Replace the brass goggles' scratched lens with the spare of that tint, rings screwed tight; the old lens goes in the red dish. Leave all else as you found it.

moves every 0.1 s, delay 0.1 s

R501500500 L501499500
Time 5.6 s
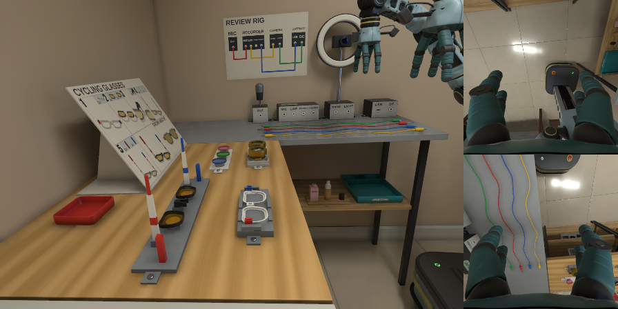C518 R618510501500600500483500401112t519434631i519566631m481566631r481434631e687480523 L606510395500600500517500598112t519566631i519434631m481434631r481566631e669483362

B502501500
B507503499
B514507498
R499500500 L499501500 B520511497
B527514496
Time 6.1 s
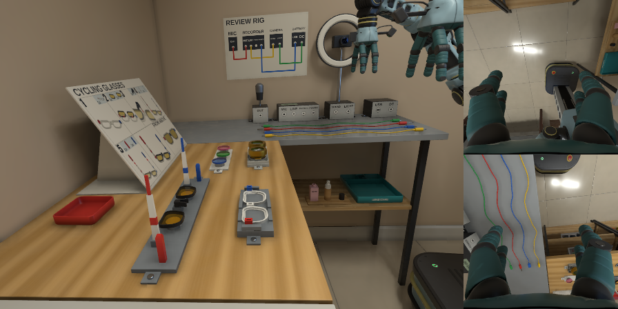C518 R614510500500600500482500402112t519434631i519566631m481566631r481434631e683480522 L601509394500600500518500598112t519566631i519434631m481434631r481566631e665483362

B533517494
B539520493
B544522493
B549524493
B553526492
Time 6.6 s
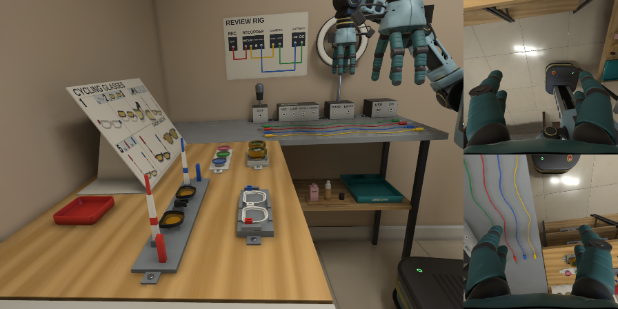C518 R593510496500600500480500402112t519434631i519566631m481566631r481434631e665480517 L578510391500600500520500598112t519566631i519434631m481434631r481566631e643484357

B556528491
B558529491
B559530491
B560531490
B560530490
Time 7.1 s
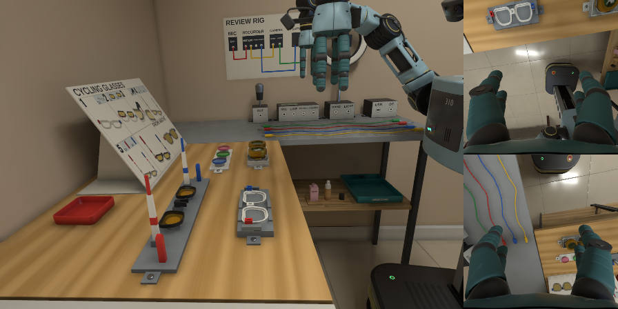C518 R561510491500600500477500403112t519434631i519566631m481566631r481434631e634480510 L542510386500600500523500597112t519566631i519434631m481434631r481566631e607483350

B560530491
B558529491
B556528491
B552526492
B548524493
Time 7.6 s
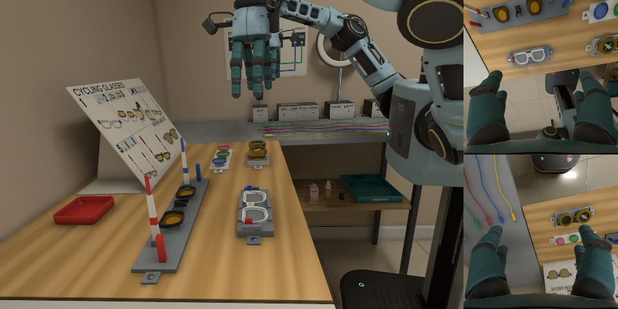C518 R528510487501600500473500404112t519434631i519566631m481566631r481434631e602480503 L506510383500600500527500596112t519566631i519434631m481434631r481566631e569483345

B544522493
B539520494
R502500501 B533517495
B527514495
B521511496
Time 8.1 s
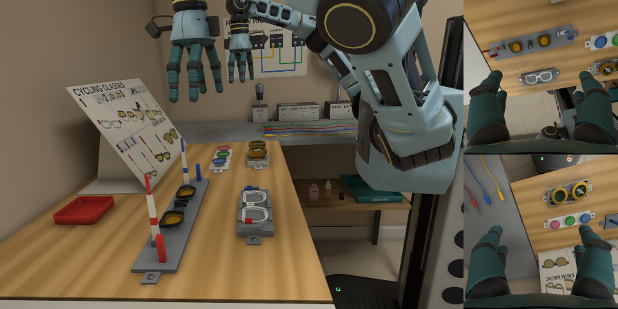C518 R506510484501600500471500404112t519434631i519566631m481566631r481434631e579480499 L481510381501600500529500596112t519566631i519434631m481434631r481566631e542483341

B514507498
B507503499
hold
hold
hold
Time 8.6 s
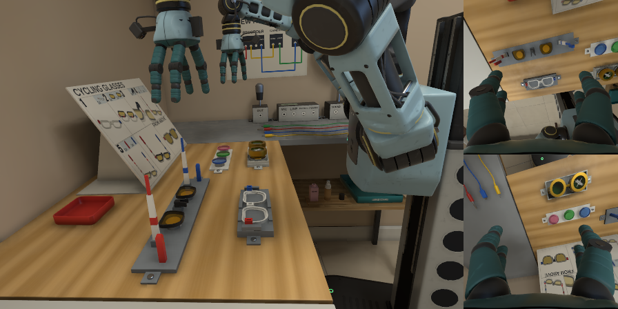C518 R501510484500600500470500404112t519434631i519566631m481566631r481434631e573480498 L476510381500600500530500596112t519566631i519434631m481434631r481566631e534483341

hold
hold
hold
hold
R505509490500498500500t500507500i500493500m500493500r500507500e501502506 L510507501500498500500t500493500i500507500m500507500r500493500e501504491
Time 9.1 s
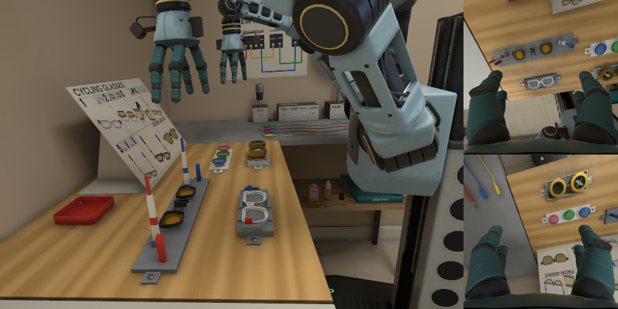C518 R501510484501600500471500404112t519434631i519566631m481566631r481434631e572480498 L476510381500600500530500596112t519566631i519434631m481434631r481566631e534483341

R509519477500497500500t500512500i500488500m500488500r500512500e504501509 L520516503500497500500t500488500i500512500m500512500r500488500e502509479
R514532462500494500500t500511500i500489500m500489500r500511500e504503513 L534527504500494500500t500488500i500512500m500512500r500488500e503518466
R518540451500493501500t500511499i500489499m500489499r500511499e503503511 L544535505500493500500t500489500i500511500m500511500r500489500e501526460
R520546444499491500500t500511500i500489500m500489500r500511500e500502504 L550540506500491500500t500489500i500511500m500511500r500489500e498533460
R520547442499491500500t500511500i500489500m500489500r500511500e497500496 L552542506500491499500t500489500i500511500m500511500r500489500e496536464
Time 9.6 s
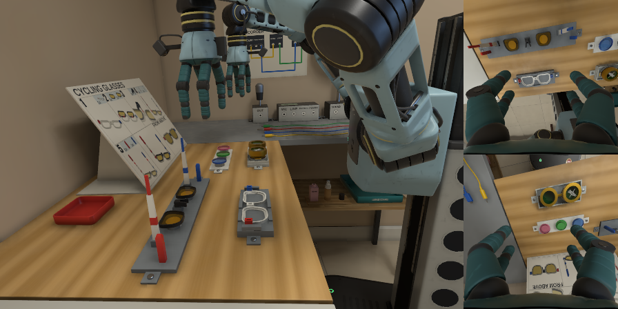C518 R506522471500600501477501403085t519450631i519551631m481551631r481449631e574480502 L487520383500600500523501597086t519550631i519448631m481448631r481552631e536489331

R521548442499491500500t500512500i500488500m500488500r500512500 L552542506501491499500t500489500i500511500m500511500r500489500
R520547444499491500500t500512500i500489500m500489500r500511500 L550541506501491499500t500489500i500511500m500511500r500489500
R518540453499493500500t500505500i500490500m500490500r500510500 L544535505501492499500t500489500i500511500m500511500r500489500e501523482
R514531464499494500500t500504500i500495500m500495500r500505500 L535527505500494499500t500488500i500511500m500511500r500489500e499518488
R509519478t500501500i500499500m500499500r500501500 L521516503t500495500i500511500m500511500r500489500
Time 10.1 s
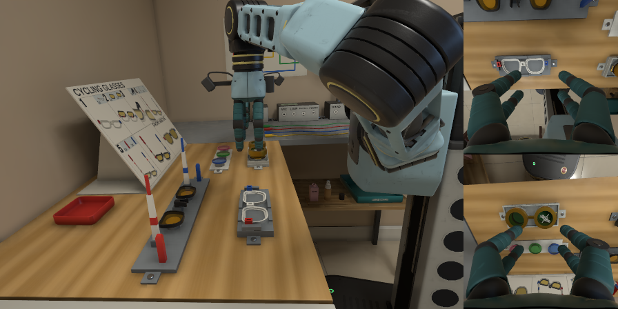C518 R514541447500600501490501401055t519465631i519536631m481536631r481464631e572480498 L508537385499600500510500600052t519533631i519464632m481464632r481536632e536501317

R505510488t500507499i500492499m500492499r500508499 Lt500495500i500505500m500505500r500495500
Rt500501500i500499500m500499500r500501500 Lt500499499
R502501499t500506499i500490498m500490498r500510498 L502500501t500493498i500507498m500507498r500493498
R501500500499500500500t500498500i500501500m500501500r500499500 Lt500499499i500502499m500502499r500498499
Ri500502500m500502500r500498500 Lt500496499i500508498m500508498r500492498
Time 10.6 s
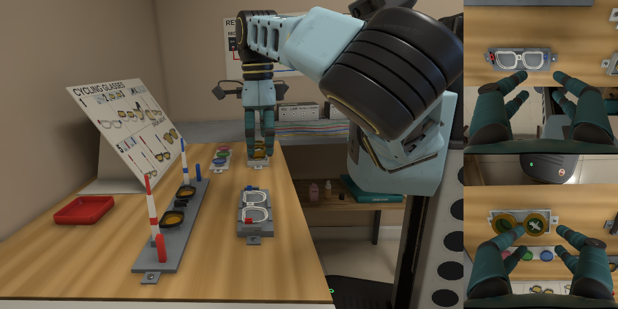C518 R515545443500600501492501400043t519470631i519529631m481529631r481471631e570480495 L512540385500600500508500600034t519524630i519474631m481474631r481526631e536504316

Lt500502501i500499501m500499501r500500501
Li500499501m500499501r500501501
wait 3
R502499501
L502499501
hold
R502499501
hold
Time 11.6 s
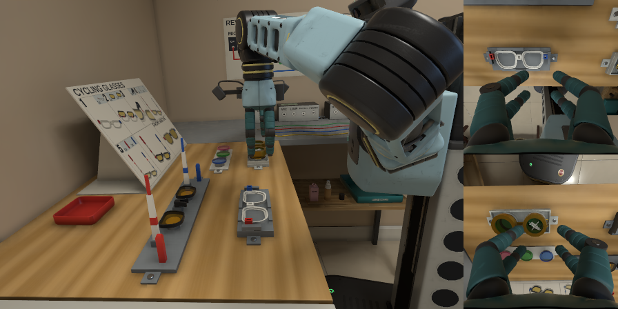C518 R515545443500600500492500400049t519467631i519533631m481533631r481467631e570480495 L512540386500600500508500600035t519526631i519475631m481475631r481526631e536504316

hold
R502512505
R502524509
R502531511 L501499501
R502531509
R502526506
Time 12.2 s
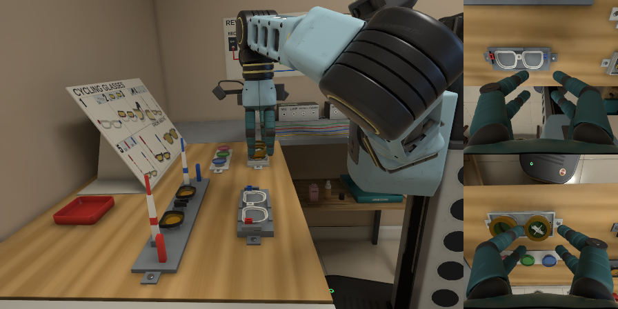C518 R515551445500600500492500400049t519467631i519533631m481533631r481467631e569481497 L512540386500600500508500600035t519526631i519475631m481475631r481526631e536504316

R502520503
R501513501
R501509501
hold
hold
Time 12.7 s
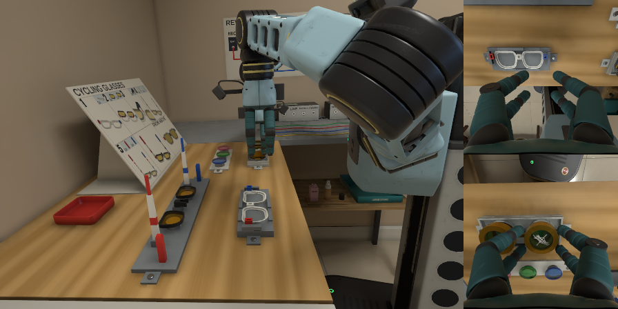C518 R516560446500600500492500400049t519467631i519533631m481533631r481467631e568483498 L512540386500600500508500600035t519526631i519475631m481475631r481526631e536504316

hold
hold
R501500500t500505500i500495500m500495500r500505500
R501500499
R501500499500497500500t500505500i500495500m500495500r500505500
R501500500500493500500t500505500i500495500m500501500r500501500
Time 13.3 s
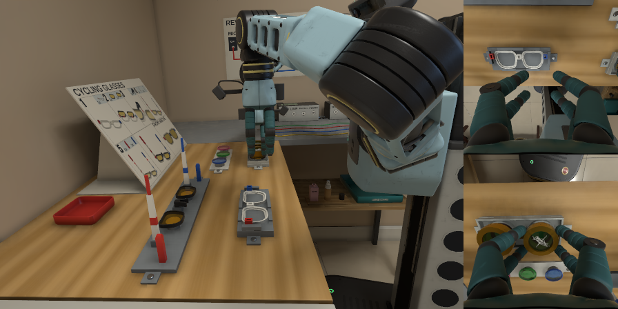C518 R516561446500600500492500400042t519471631i519529631m481530631r481470631e567483498 L512540386500600500508500600035t519526631i519475631m481475631r481526631e536504316

R501500501500483500500t500502499m500496499r500504499
R501500501500473500500t500507498i500488497m500488497r500512497
R500500501500457500500t500511497i500481495m500480495r500520495
R500499501500444500500t500512497i500479493m500480494r500521494
R500499501500436500500i500480494m500480495
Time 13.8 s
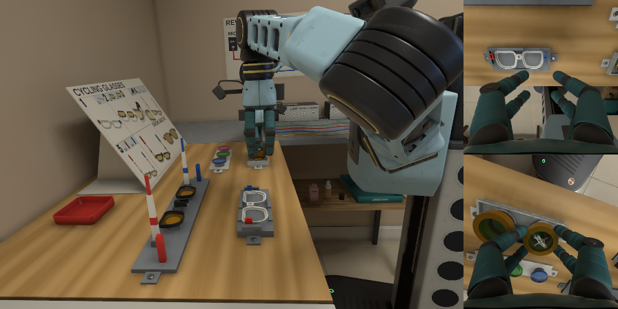C518 R516561446501600500531500405038t519473630i519528631m481528631r481472631e566486501 L512540386500600500508500600035t519526631i519475631m481475631r481526631e536504316

R501500501500434500500e490516513
R501500500500433500500
R502499500500433501500
R501499500500432501500
R501499501500433500500
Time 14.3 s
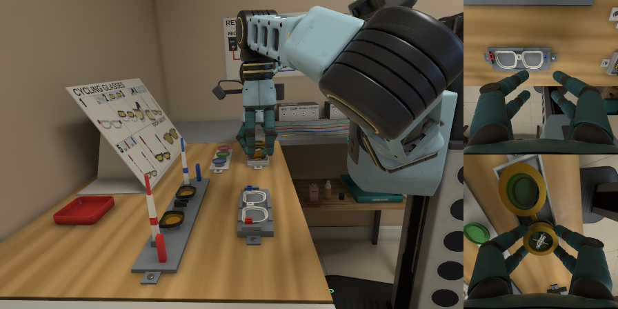C518 R516561446500600500597500475037t520474630i519527631m481528631r481472631e561493506 L512540386500600500508500600035t519526631i519475631m481475631r481526631e536504316

R501500501500433500500e492516507
R501500501500433500500
R501500501500433500500
R501499500500433500500
R501499500500433500500
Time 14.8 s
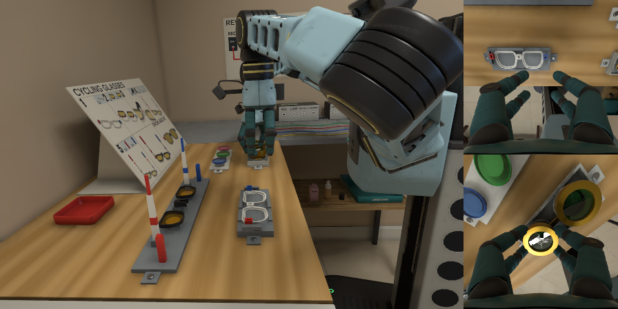C518 R515561446500600500572500570037t520474630i519527631m481528631r481472631e557500510 L512540386500600500508500600035t519526631i519475631m481475631r481526631e536504316

R501499500500432501500e494513504
R501499501500432501500
R502500501500433500500
R501500501500433500500
R501499500500433500500e495512502
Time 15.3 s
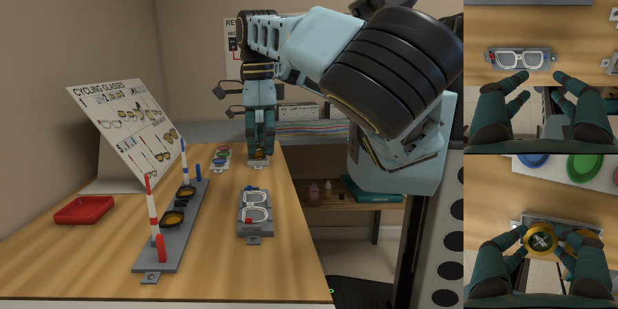C518 R516561446500600500478500597037t520474630i519527631m481527631r481472631e555507512 L512540386500600500508500600035t519526631i519475631m481475631r481526631e536504316

R501499501500433500500
R501500501500433500500
R501500501500433500500
R501500501500436500500
R501500501500455500500e498506500
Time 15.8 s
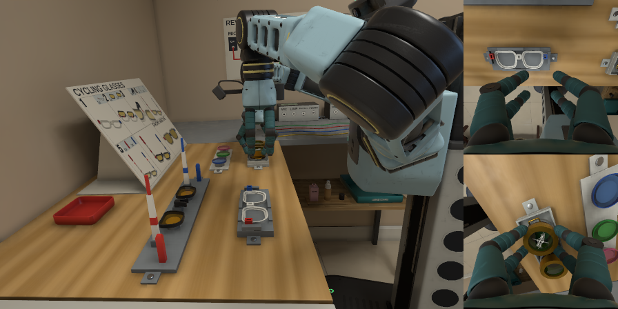C518 R515561446500600500405500532037t520474630i519527631m481527631r481472631e552513513 L512540386500600500508500600035t519526631i519475631m481475631r481526631e536504316

R501499501500477500500
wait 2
Rt499511497i501481494m501481494r501520494
Rt499508498i501485496m501485496r501515496
Rt500503499i500495499m500495499r500505499
Rt500499500i500501500m500501500r500499500
Rt500497500i500503500m500503500r500497500
Rt500498500
hold
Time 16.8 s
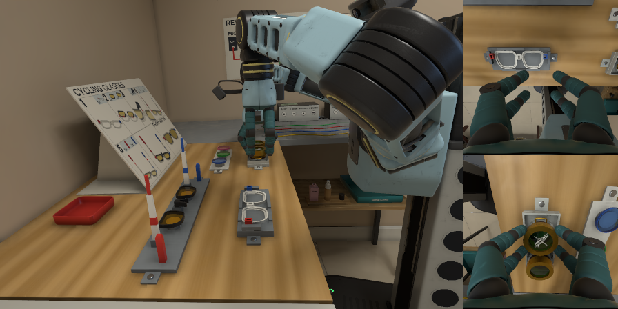C518 R515561446500600500400500503042t520471630i519530631m481530631r481470631e552514513 L512540386500600500508500600035t519526631i519475631m481475631r481526631e536504316

R501498500500504500500
R501494500500524500500
R501490500500547501500
R501491500500563501500
R501495501500568500500t500499500i500501500e506485499
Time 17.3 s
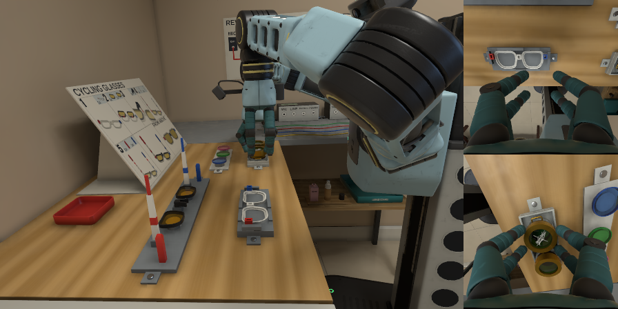C518 R515559446500600500407500537044t520470630i519530631m481531631r481469631e552512512 L512540386500600500508500600035t519526631i519475631m481475631r481526631e536504316

R501498501499570500500e506485499
R501499501499570500500t499499501m500501500
R502500500500570500500t499499501
R501500500500570500500
R501499500500570501500e507484495
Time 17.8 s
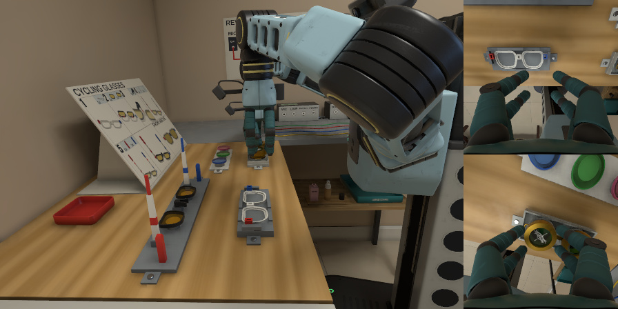C518 R516558446501600500487500599046t519469631i519531631m481531631r481469631e555506512 L512540386500600500508500600035t519526631i519475631m481475631r481526631e536504316

R501499501500570500500
R502499501500570500500
R501500500500570500500e508483493
R501500500500570500500
R501499500500570500500
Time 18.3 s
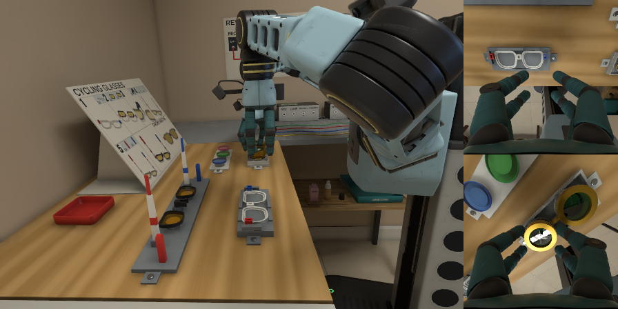C518 R515558446500600500580500560046t519469631i519531631m481531631r481469631e558499510 L512540386500600500508500600035t519526631i519475631m481475631r481526631e536504316

R501499501500570500500
R501499501500570500500
R501499500500570500500e510481488
R501499500500570500500
R501499500500570500500
